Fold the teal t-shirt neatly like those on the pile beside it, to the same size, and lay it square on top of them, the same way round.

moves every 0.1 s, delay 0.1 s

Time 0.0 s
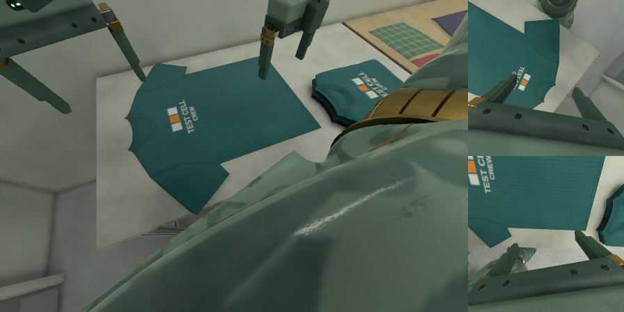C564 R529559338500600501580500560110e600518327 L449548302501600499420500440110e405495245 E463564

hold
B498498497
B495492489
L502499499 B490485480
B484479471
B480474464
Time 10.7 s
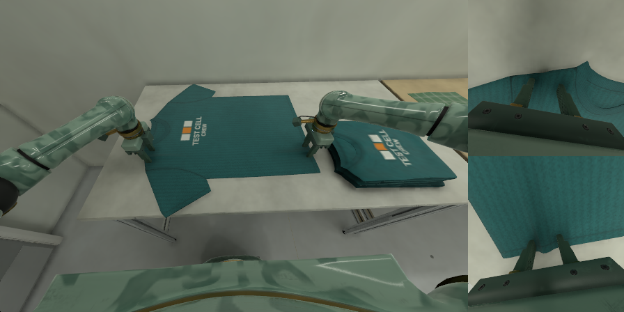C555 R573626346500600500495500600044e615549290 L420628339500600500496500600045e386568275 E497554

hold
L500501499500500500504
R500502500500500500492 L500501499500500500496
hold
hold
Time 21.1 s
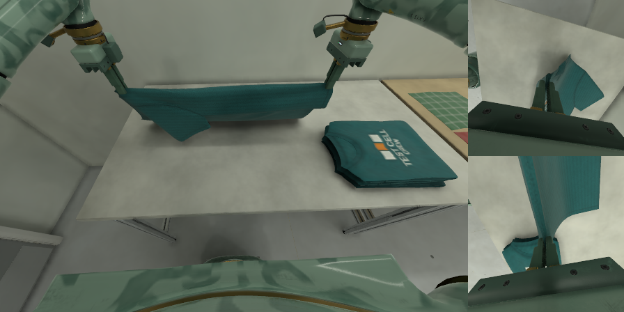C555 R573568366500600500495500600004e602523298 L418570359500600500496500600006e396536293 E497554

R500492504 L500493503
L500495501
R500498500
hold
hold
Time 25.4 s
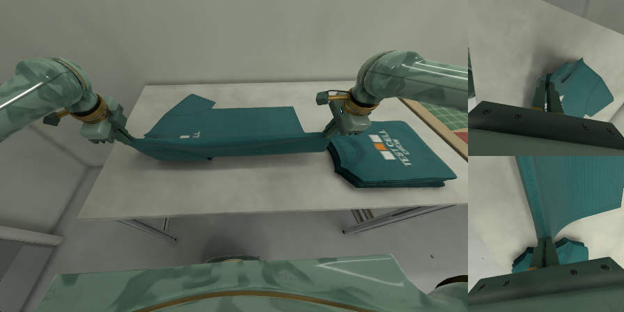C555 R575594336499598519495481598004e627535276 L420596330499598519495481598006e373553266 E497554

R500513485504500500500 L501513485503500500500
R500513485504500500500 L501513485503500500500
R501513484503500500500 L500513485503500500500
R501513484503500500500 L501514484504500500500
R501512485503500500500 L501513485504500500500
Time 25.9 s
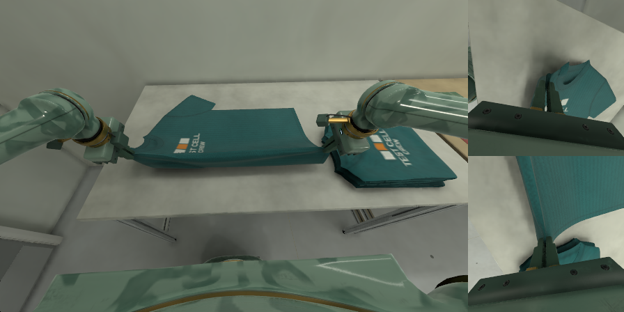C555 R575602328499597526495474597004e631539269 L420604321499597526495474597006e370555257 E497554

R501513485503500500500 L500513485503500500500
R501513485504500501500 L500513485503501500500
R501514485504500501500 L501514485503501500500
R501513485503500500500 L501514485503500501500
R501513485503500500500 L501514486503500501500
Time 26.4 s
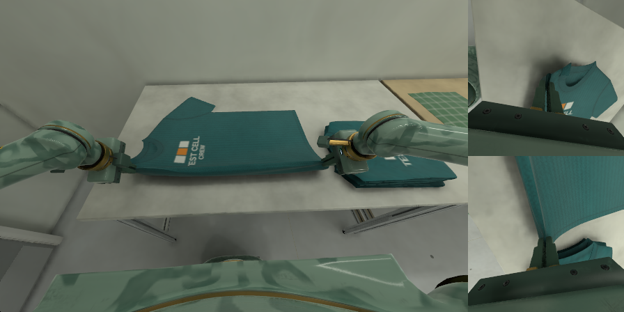C555 R576610320498595532496468595004e634542262 L421612313499595532496468595006e367555249 E497554

R500513485503500500500 L500513486503500500500
R500513484503500500500 L500513485503500500500
R501512485503500500500 L501512484503500500500
R501511485502500500500 L501512485502500500500
R501511486502500500500 L500511486
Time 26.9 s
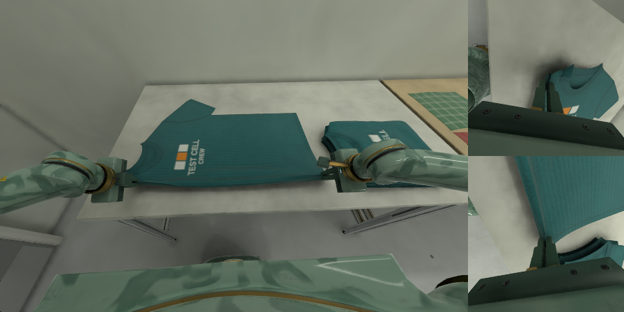C555 R576617312498593537496463593004e636544256 L421619305498593537496463593006e365554242 E497554

R501509488 L501509488501500500500
R500507489 L500508490
R500506491 L500506491
R501505493 L501504493
R501503496501500501500 L500503495501500500500
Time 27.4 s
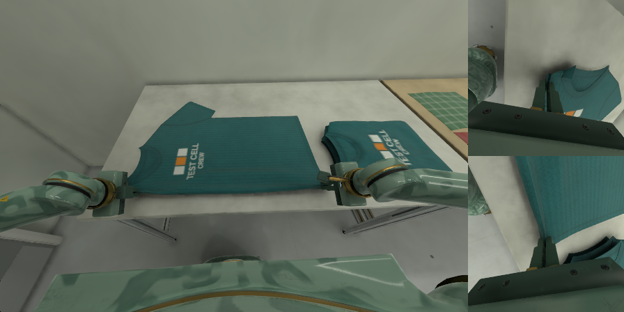C555 R576622306499592538496462592004e637545253 L421624299498592538496462592006e364554239 E497554

R500501498 L500502497
R500500498500500500500
hold
hold
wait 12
R500500500500500500528 L500500500500500500526
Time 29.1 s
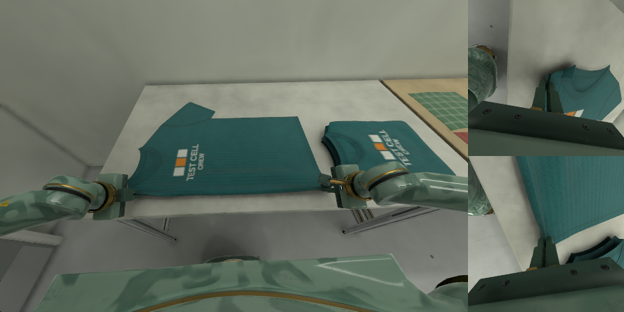C555 R576623305498592539496461592004e637545252 L421624298498592539496461592006e364554238 E497554

hold
hold
hold
R500498499 L500498499
R500495498 L500495497499500500500
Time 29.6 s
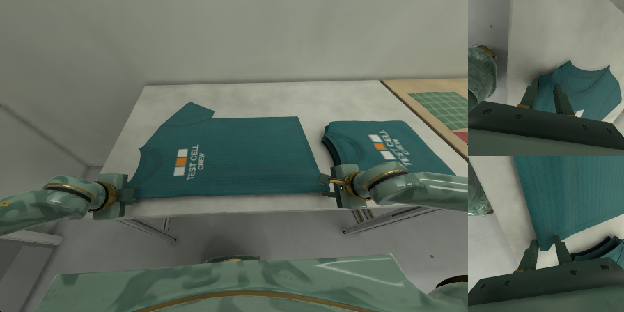C555 R576623305498592539496461592032e637545252 L421624298498592539496461592032e364554238 E497554

R500492497498500500506 L500492496498500500506
R501490497497500500500 L500489497497500500500
R501486499496500500511 L500486498496500500512
R500482499494500499500 L500483499494500499500
R499480502492500499506 L499480503492499499507
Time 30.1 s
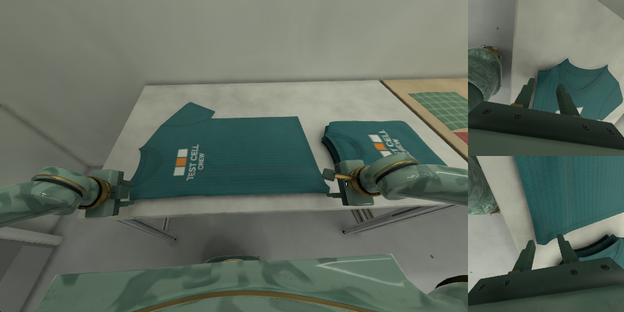C555 R576617304498594534496466594044e637543250 L421619297499594534496466594044e364551238 E497554

R499479507490500500500 L499478508491499500500
R500483508491500500500 L500482508492500500500
R500491505 L501491504495501500500
hold
hold
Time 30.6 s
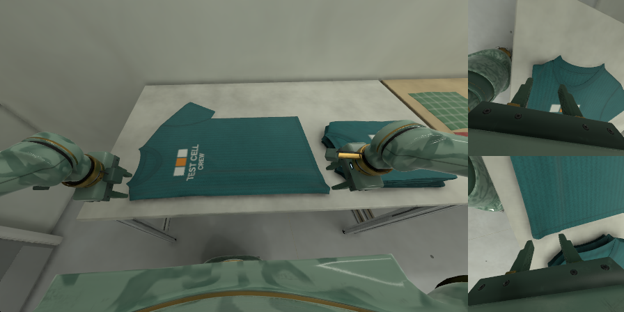C555 R576609306498598522496478598050e636541254 L421610300499598522496478598051e365551243 E497554

hold
hold
hold
B504500500
B510500500
B516500500
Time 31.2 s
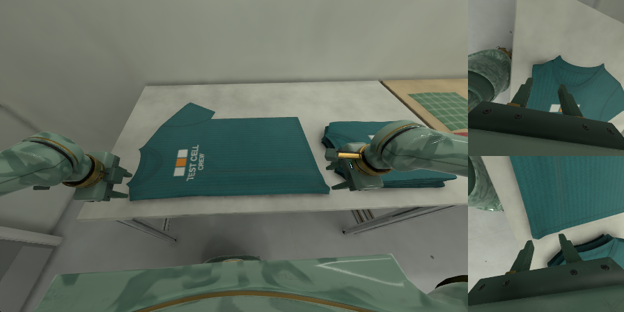C555 R576609307498598522496478597050e636541255 L421610300499598522496478597051e365551243 E497555

B521500500
B522500500
B519500499
B514500499
B507500500
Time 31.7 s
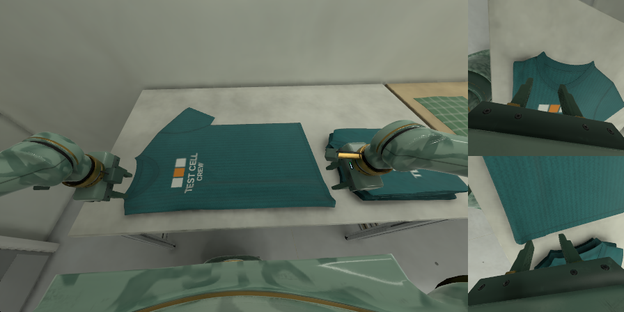C555 R576609306498598522496478598050e637541253 L421611299499598521496478598051e365551242 E497554

hold
hold
hold
hold
hold
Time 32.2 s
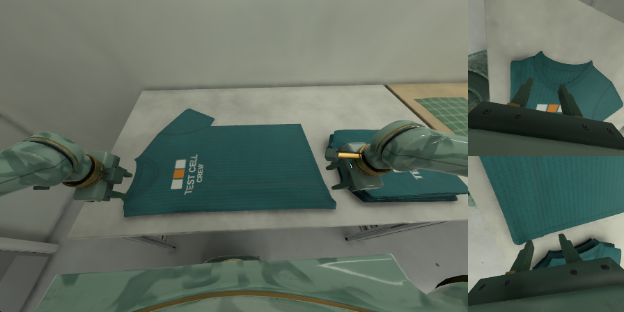C555 R576609307498598522496478598050e636541255 L421610300499598522496478598051e365551243 E497554

hold
R500500505499500500500 L500499505499500500500
R499500512498500500500 L499500513498500500500
R499500520497500500500 L499500521497500500500
R499500526496500499500 L499500526496500500500
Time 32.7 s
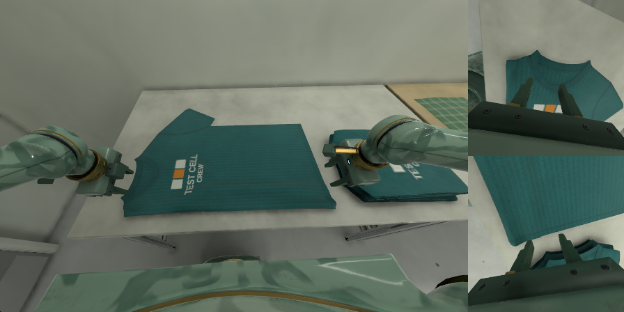C555 R576609310498598520496480598050e636542257 L421611304499598519496481598051e365553246 E497554

R498501529495500499500 L499500530496500500500
R498501531495500500500 L499501533495500500500
R498501532495500500500 L499501534495500499500
R499501531495500499500 L499501533495500499500
R499502530495500499500 L498501531495499500500
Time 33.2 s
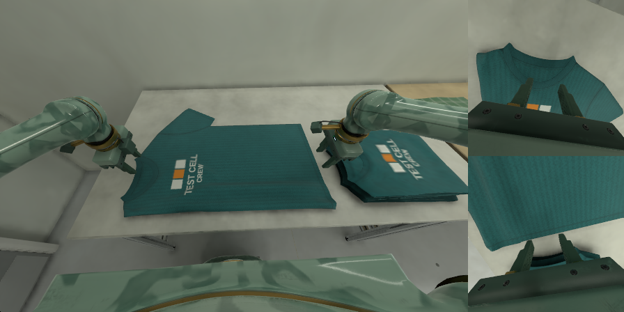C555 R575610327499600509496491599050e629542272 L421611321500600509496491599051e372559260 E497554

R498502530496500499500 L498502531496499500500
R498502529496500500500 L499502530496500500500
R499503528496500500500 L499503530496500500500
R499507528498500499500 L499506530498500500500
R498511528e481504519 L498511530
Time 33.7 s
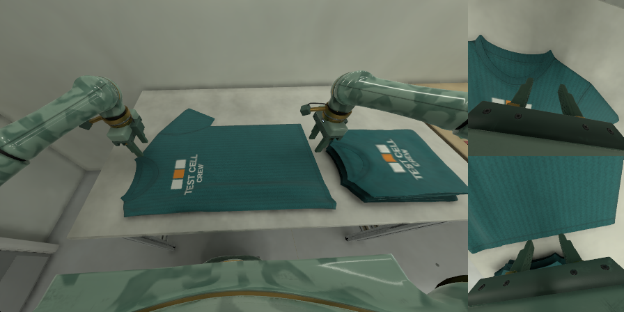C555 R574611343500600500495500600050e620544285 L420613339501600500495500600051e382562275 E497554

R499514526 L498514527
R499515522 L499516523
R499514516 L499514518
R500510511 L499509512
L499504505
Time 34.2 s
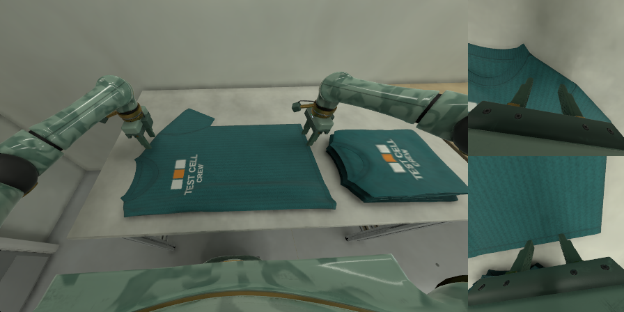C555 R573619355500600500496500600050e610548294 L420621351501600500496500600051e392565283 E497554

R500500500
R500499500500500500500
R500500500
L500500500
hold
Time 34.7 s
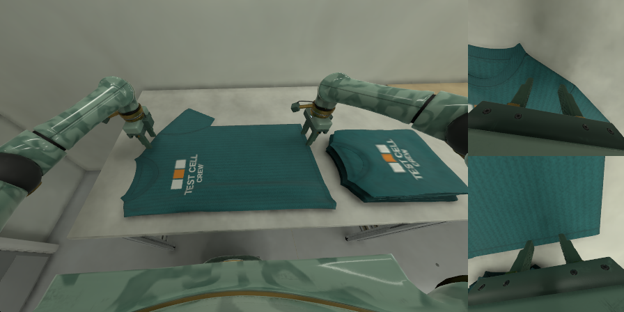C555 R573620356500600500495500600050e609548295 L419621352500600500495500600051e393566284 E497554

hold
R500502500 L500502499
R501505501 L500505499
R501507501 L500507499
R501508501 L500508499
R501509501 L500509499
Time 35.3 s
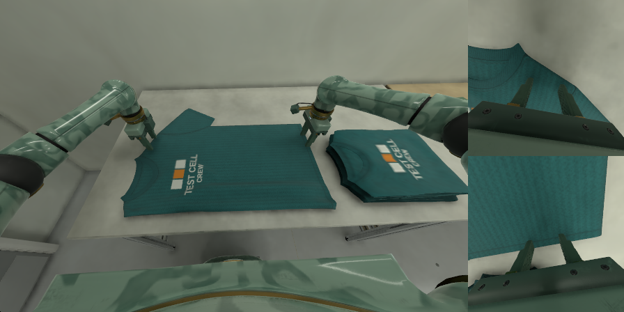C555 R573622357500600500496500600050e608550295 L419624352500600501496499600051e394567284 E497554

R501508501 L500509499
R501507501 L500507500
R501505500 L500505500500500500500
R500503500
hold
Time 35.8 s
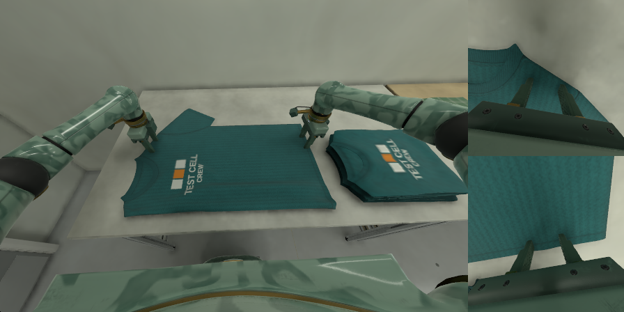C555 R574626358500600500496500600050e607552296 L419628352500600500495500600050e395569284 E497554

hold
hold
R501502498500500500496 L500502498500500500496
R501502497500500500490 L500502497500500500490
R500502497500500500490 L500502497
R500502497 L500502497500500500497
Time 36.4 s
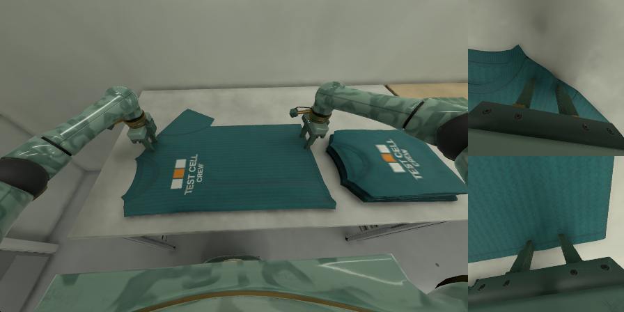C555 R574626357500600500496500600050e607552295 L419628351500600500495500600040e394569284 E497554

R501502496 L500502497
R501502496499500500490 L500502497500500500496
R500502496499500500490 L500502496
R500502496 L500502496500500501495
R500502496 L500502496
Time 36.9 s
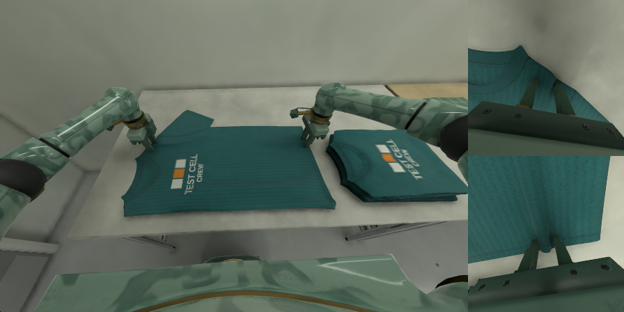C555 R574626356500600500496500600031e608552295 L420628350500600500495500600029e393569283 E497554

R501502496500500500493 L500502497500500500497
R501502496 L500502496
R500502497500500500497 L500502497500500500494
R500502496 L500502497
R501502496499500500494 L500502497499500500496
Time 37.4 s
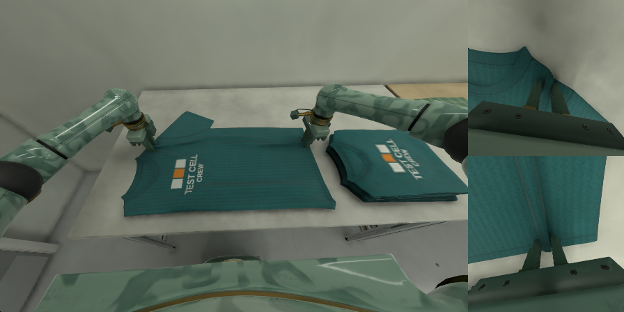C555 R574626355500600501495499600021e609552294 L420628349500600501495499600019e392569282 E497554

R501502496 L500502496
R500502497500500500496 L500502497500500500495
R500502496 L500502496
R500502496499500500496 L499502496500500500497
R501502497 L499502497
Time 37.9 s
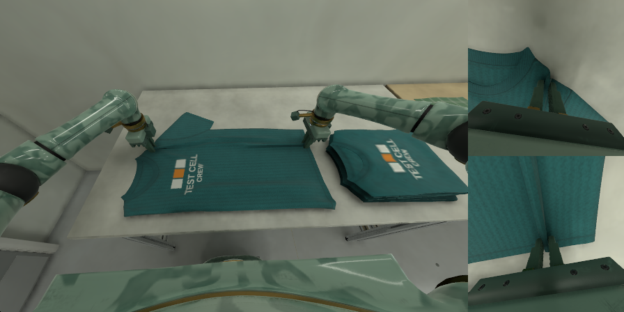C555 R574626353500600501495499600009e611551293 L420628347500600500496500600008e391569281 E497554

R501502497 L500502497
R500502496 L500502496
R500502496 L499502496
hold
R501502498
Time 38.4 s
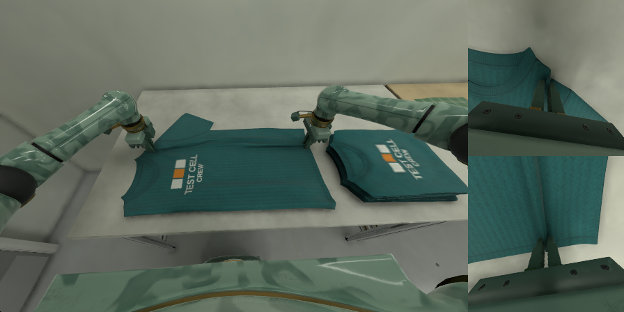C555 R574626352500600500495500600008e611551292 L420628346500600500495500600008e390569280 E497554

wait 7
R501497497 L499497497
R501492494 L499491494
R501485492500500500495 L499485492500500500495
R501481490 L500482490
R502481488 L500481488
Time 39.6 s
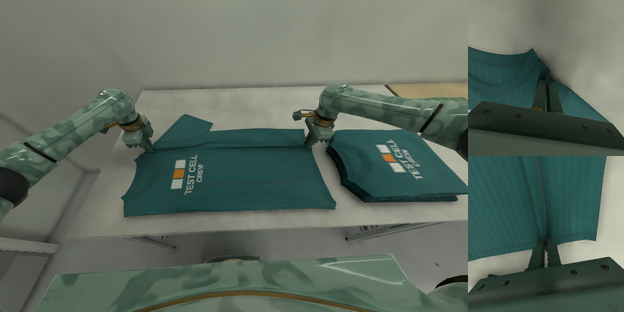C555 R574623350500600500495500600004e613549291 L420624344500600500495500600004e388568278 E497554

R502482487 L500482486
R501482485 L500483485
R501484484 L500484484
R501488486 L501487486
R501492489 L500491489
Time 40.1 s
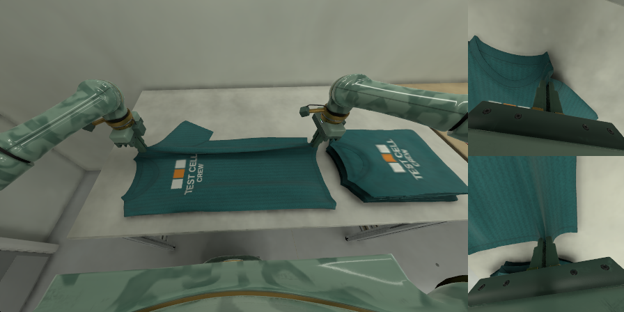C555 R575613343500600501495499600004e619545286 L420614337500600501496499600004e382563274 E497554

R500495494 L500495494
hold
R500500500
L500500500
hold
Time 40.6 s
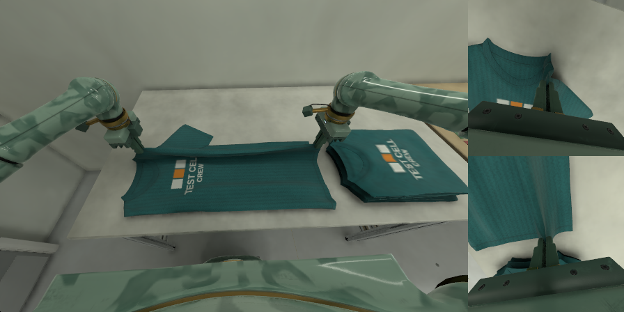C555 R575610340500600500495500600004e621543284 L420612334500600500495500600004e380561273 E497554

hold
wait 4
R500497497 L500497497
R501494494 L500494494
R501491491e505492495 L500491491
R501488489 L500488489
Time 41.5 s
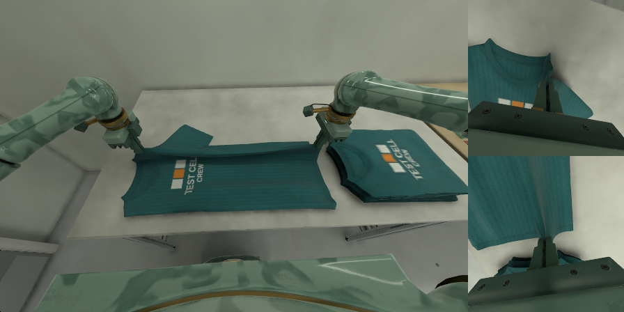C555 R575609339500600500495500600004e622543283 L420611333501600500496500600004e380560272 E497554

R501484486 L500485486
R501483484 L500483483
R501482482 L501481481
R502481481 L501481481
R501480481 L500481481
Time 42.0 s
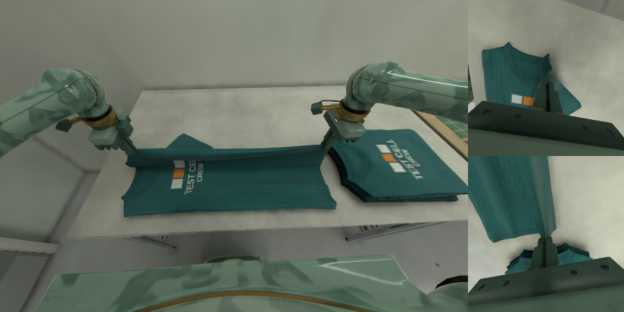C555 R576601331500600501495499600004e626538278 L420602325500600501495499600004e375555268 E497554

R501480481 L500480480
R501480482 L501480481
R501480481 L501480481
R501480481 L501480481
R502479482 L501479481
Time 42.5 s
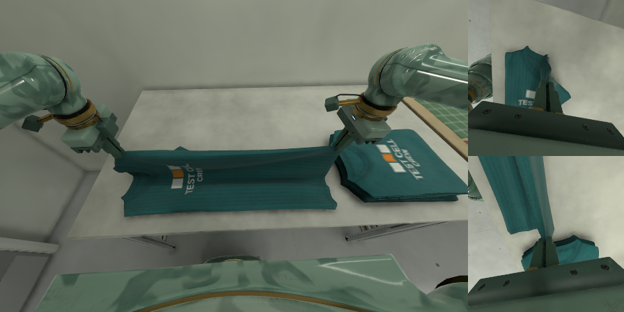C555 R576590320500600501495499600004e630534271 L420592315500600501496499600004e371548262 E497554

R501479482 L500480481
R501479482 L501480481
R501479482 L501480481
R501480482 L500480481
R501481481 L501480480
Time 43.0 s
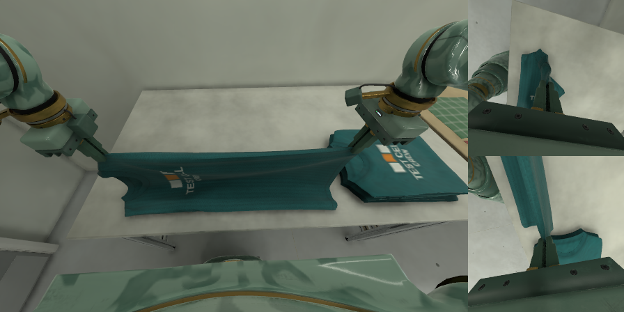C555 R577579310500600501495499600004e633531264 L421580304500600501495499600004e368542257 E497554

R501482481 L501482480
R501483481 L501484480
R501485481 L501486480
R501488482 L501488482
R501491485 L501490485
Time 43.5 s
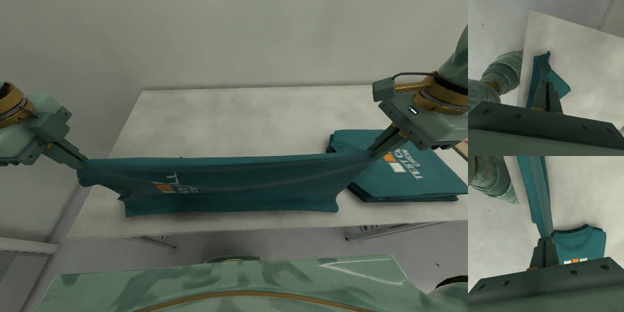C555 R577569300500600501495499600004e635529258 L421571293500600500495500600004e365536251 E497554

R501493489 L501493489
R501495492 L500496492
R500497496 L500498496
hold
L500499500
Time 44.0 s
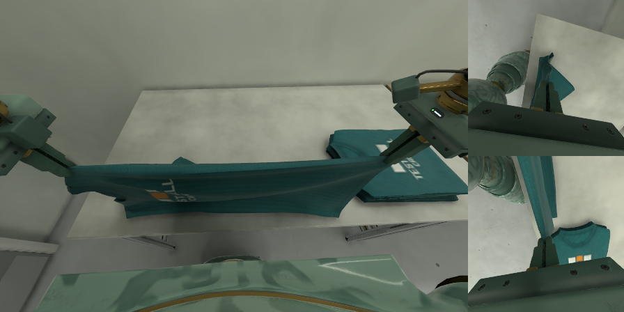C555 R578566294500600500495500600004e636529255 L421568288500600500495500600004e365535248 E497554

hold
hold
hold
hold
hold
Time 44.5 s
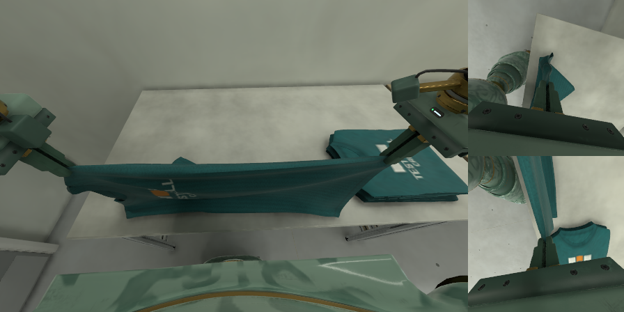C555 R578566294500600500495500600004e636529255 L421567288500600500495500600004e365535248 E497554

hold
hold
hold
hold
hold
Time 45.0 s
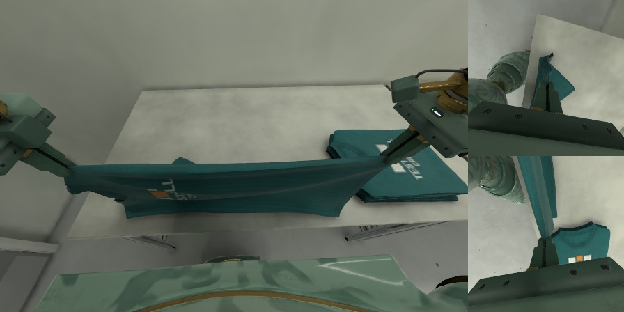C555 R578566294500600500495500600004e636529255 L421567288500600500496500600004e365535248 E497554

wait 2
R500502500 L499502500
R500504500 L499505501
R500506501 L500507502
R500508502 L500507503
R500509504499500500500 L500508505
R500510507 L499509507499500501500
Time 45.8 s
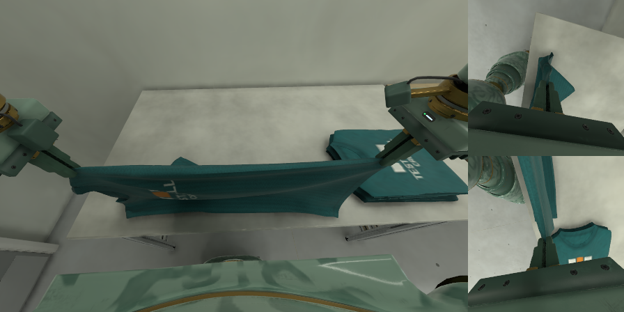C555 R578569295500600500495500600004e636530255 L421570289500600500496500600004e365536248 E497554

R500511511499500500500 L499510511498500501500
R500511514498500500500 L499511514498500500500
R499510516 L499511516
R499510516499500500500 L499511516499499500500
R500511516498500500500 L499511516498499500500
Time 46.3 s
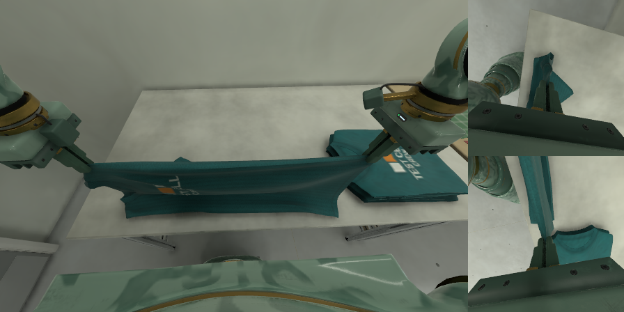C555 R577575302500600496495504600004e635531260 L421576296500600497496503600004e366538253 E497554

R500512515498500500500e495498512 L499511515498500500500
R499513514498500500500 L499512515497501500500
R499512514498500500500 L499512514497500500500
R500512514497500499500 L499513513497500500500
R500513513497500499500 L499513514497500500500
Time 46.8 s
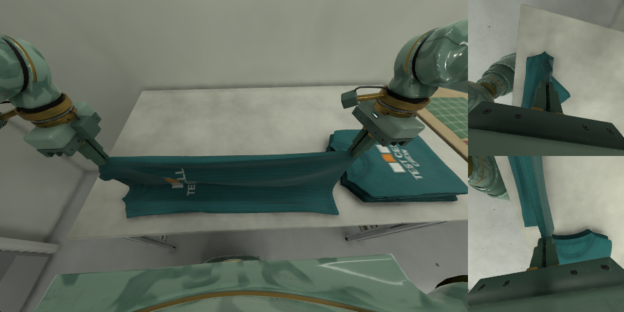C555 R577582311500600491495509600004e632531267 L420584304500600491495509599004e369542260 E497554

R500513513497500500500 L499513514497500500500
R500513513497500500500 L499513513498500500500
R500513513497500500500 L499512513498500500500
R499513513497500500500 L499513513497500500500
R499513513497500499500 L499513513497500500500
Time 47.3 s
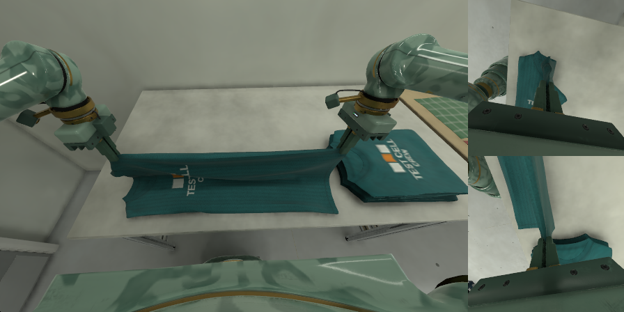C555 R577590318501599484495516599004e628533275 L420591312501599485495515599004e372546266 E497554

R500513513497500499500 L499513513497500500500
R500513513497500500500 L499513513497500500500
R500512513497500500500 L500513513497500500500
R500513513497500500500 L500513513497500500500
R499513513498500500500 L499513513497500500500
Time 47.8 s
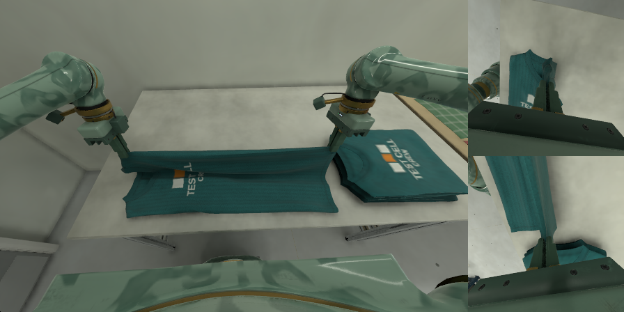C555 R576597326501597478495522597004e622536282 L420599320501598478495522597004e377551273 E497554

R499513513498500499500 L498513513497500500500
R500513513497500499500 L499513513497500500500
R500513513497500500500 L499513514498500500500
R500513513498500500500 L499513513498500500500e512511510
R500513513498500499500 L499513512497500500500
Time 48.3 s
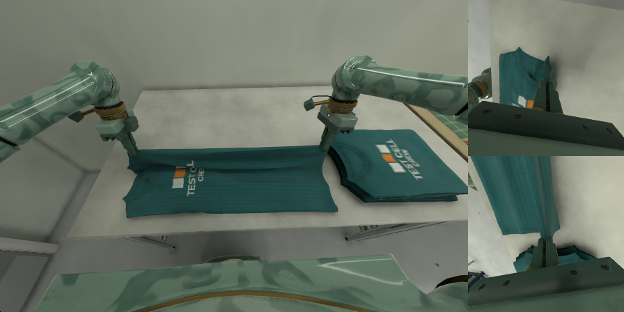C555 R576605333501596472495528596004e616540289 L419607327501596472496528596004e383555279 E497554

R499513513497500499500 L499513513497500500500
R499514513497500500500 L500514513497500500500
R500513513497500500500 L500514513497500500500
R500513513497500499500 L499513513498500501500
R500513513498500499500 L499512514498500501500
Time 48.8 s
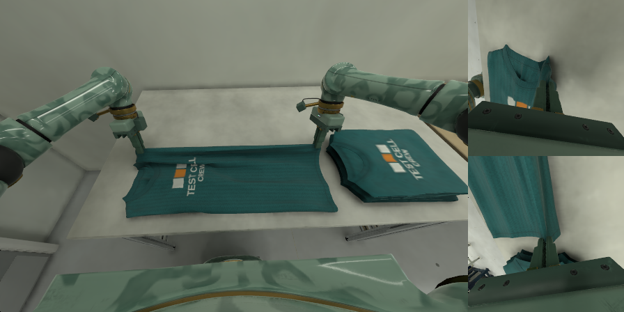C555 R575613341501594466495534594004e607544296 L419615335502594465496535594004e392559286 E497554

R500512513498500500500 L499512514498500500500
R500511513 L499511513499500500500
R500510512 L499510512
R500508511500500499500 L499508511500500500500
R499507509 L499507509
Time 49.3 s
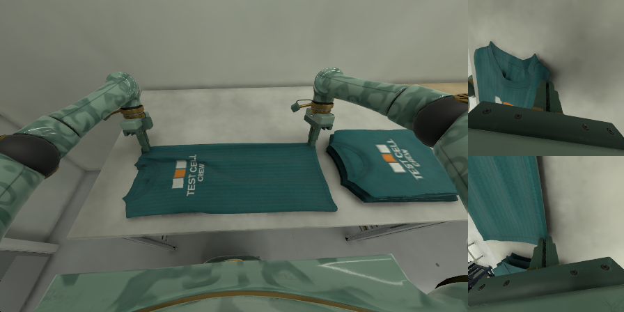C555 R575619348501593462496538592004e597550302 L419621342502593462496538592004e403562292 E497554

R499506508 L500506508500500501500
R500504506500500500500 L500504506
R500503504 L500502503500500500500
L500501501
hold
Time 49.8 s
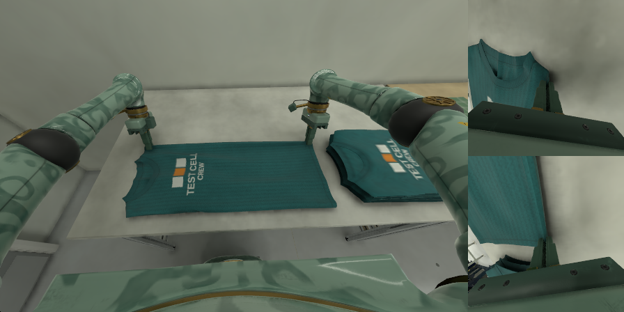C555 R575623352501592461496539592004e590553305 L419625346502592461495539592004e410562296 E497554

hold
hold
hold
R501499500 L499500501
R501499501 L498499503
R500500501 L499499504
